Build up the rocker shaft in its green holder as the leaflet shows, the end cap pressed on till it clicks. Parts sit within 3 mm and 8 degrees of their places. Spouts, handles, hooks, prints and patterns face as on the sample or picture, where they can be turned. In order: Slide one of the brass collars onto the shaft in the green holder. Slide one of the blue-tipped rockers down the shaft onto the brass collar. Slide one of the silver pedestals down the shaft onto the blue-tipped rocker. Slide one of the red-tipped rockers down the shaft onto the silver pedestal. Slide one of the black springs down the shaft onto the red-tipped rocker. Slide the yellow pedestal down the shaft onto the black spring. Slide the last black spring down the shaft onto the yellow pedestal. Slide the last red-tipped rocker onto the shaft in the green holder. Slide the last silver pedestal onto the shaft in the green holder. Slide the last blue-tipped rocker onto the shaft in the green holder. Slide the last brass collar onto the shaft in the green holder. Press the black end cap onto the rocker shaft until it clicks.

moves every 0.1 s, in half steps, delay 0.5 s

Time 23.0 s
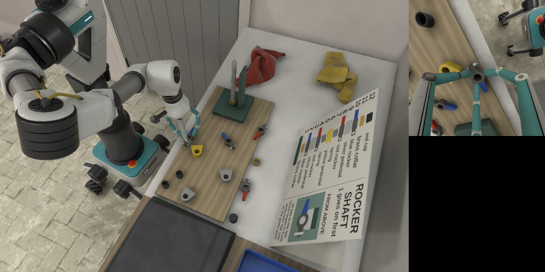C556 R476725402514599494486508599025t500482698i518511700m485508699e423613336

R555362556500504500500
R561364561
R564366567500504500500e527440564
R567368569e530444570
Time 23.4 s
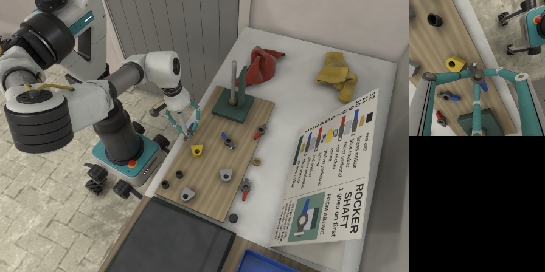C556 R478715402514599494486508599025t500482698i519511700m486508699e421608337

R572370570500504500500e535448576
R575376573t501507498i485489494m511498496e538456579
R582384576502504501500e546466585
R588394579
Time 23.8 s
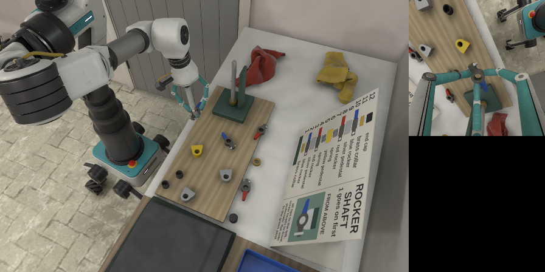C556 R486695410514599494488508599025t500482698i519511700m486508699e422596344

R594420578500504500500
R593446575
R580470564t501507498i483491494m509497497e555510580
R560486550e541512560
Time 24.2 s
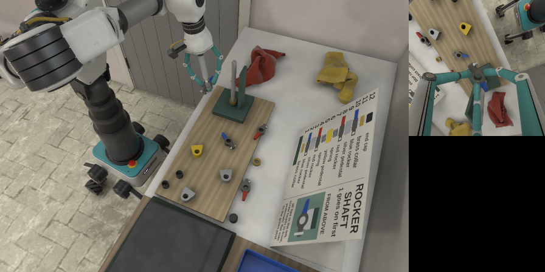C556 R497676420514599494490508599025t500482698i519510700m486508699e427588355

R534494531e525506539
R516496516
hold
hold
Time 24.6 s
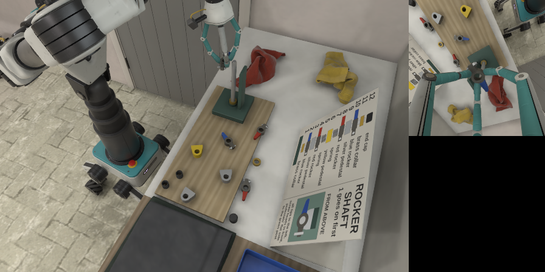C556 R511664431513599494492507599025t500482698i520510700m487509698e436585369

hold
R500510503503504503500
R499520504503508505500
R500528503505508507500
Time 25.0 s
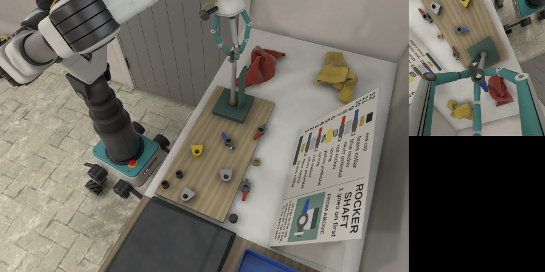C556 R517663436513599494492508599025t500482698i519511700m486509698e441586377

R500528503
R500526503
R499528504t501507499i483489494m509498498
R499536504
R499546504498500499500e508514499
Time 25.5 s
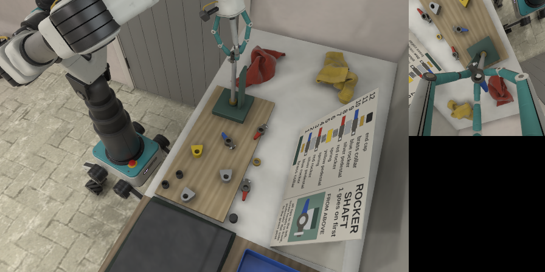C556 R517664436513599494493507600025t500482698i519511700m486509698e441587377

R497564503496500492500
R495580506492500485500
R492590506488500477500
R492596506486500473500e506506505
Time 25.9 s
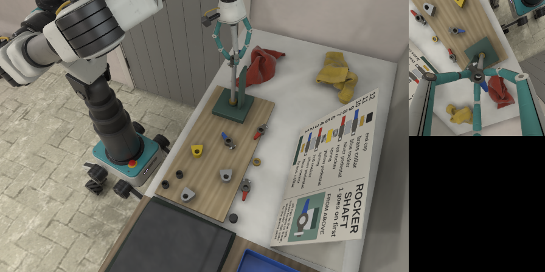C556 R517669436510599495495505600025t500482698i519511700m486509699e443590376

R492600506486500473500e508504512
R492600506486500473500
R492602506490500478500
R495602506493500484500
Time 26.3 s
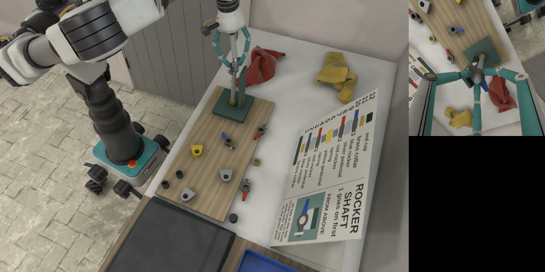C556 R517677436513599494496507600025t500482699i520510700m486509699e444591376

R496602505
R497598503e529548512
R499578502
R500554503t501508497i484490494m510501497
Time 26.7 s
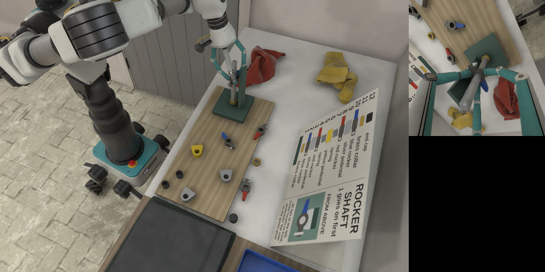C556 R517692436526596487497514599025t500482699i520510699m486508699e445592377

R500532503
R500518503t501506498i488492496m508501498
Rt500502500i496497500m502500500
Rt500499500i500500501m499500500
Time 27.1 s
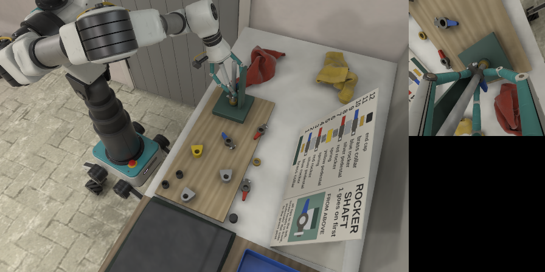C556 R517707436532593484499517598025t500481699i519510699m485507699e449598379

Rt500499500i501501501m499501500
Rt500498500i501501500m498502500
Rt500498500i502501500m498502500
Rt500494500i504502500m494505500
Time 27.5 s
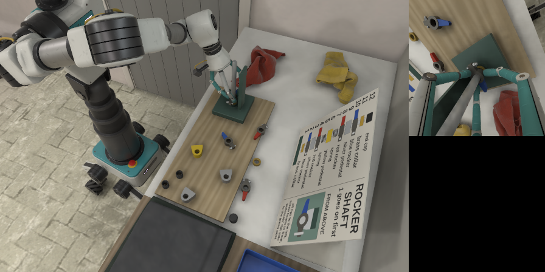C556 R517714436533593484498517598025t500481699i519510698m485507699e451601380

Ri505503500m494505500
Ri503502500m496504500
Ri499500500
Ri497499500
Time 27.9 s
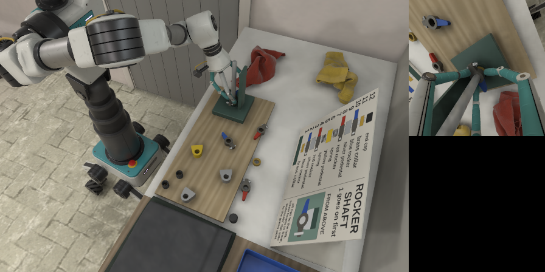C556 R517715436533593484499517598029t500479699i521512699m483507700e451602380

hold
hold
R499486502t500494500i505503500m495503500
R495472503i506503500m494503500
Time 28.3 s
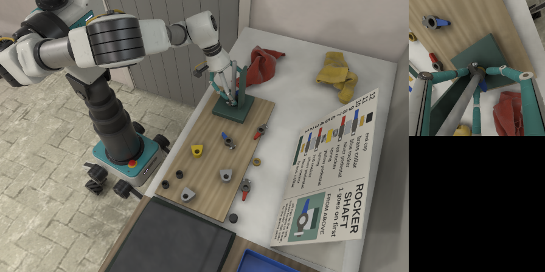C556 R517715436533593484499518598042t500473699i526515699m477513700e451602380

R480460512
R462458520
R442468529
R429480529e486472501
R424490510503500503500e480476483
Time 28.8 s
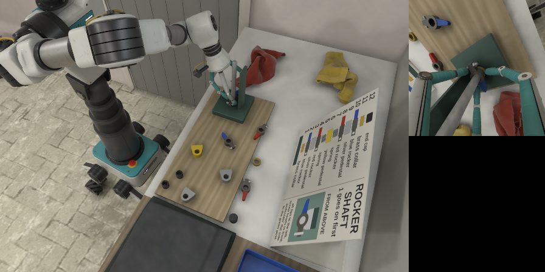C556 R517715436533593484499518598043t500472699i524514699m476514700e451601380

R424494481505500507500e471480457
R436496436511500512500e454492412
R451496396516500516500e433500374
R470496368519500518500e421512358
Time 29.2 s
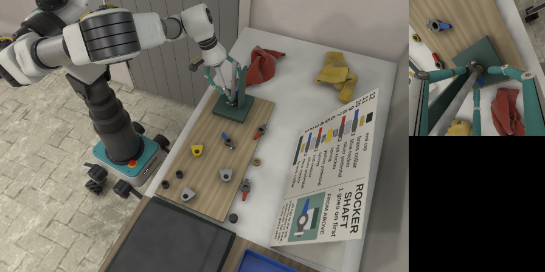C556 R513709438533593484499517598053t500467699i529517699m471516700e449598380

R488498352520500519500e413522357
R503498346520500520500e415530371
R515498345519500518500
R522500346519500518500
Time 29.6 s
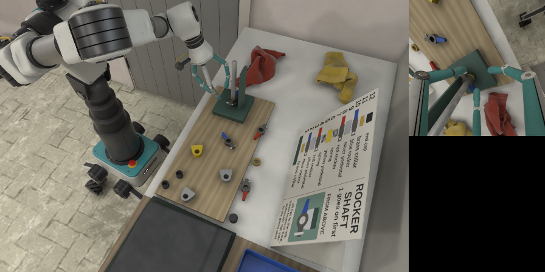C556 R501708437531594486498515599053t500467699i529517699m471516700e445594375

R525502346519500518500
R529502344519500518500
R530506345519500518500e461554444
R530510345517500517500
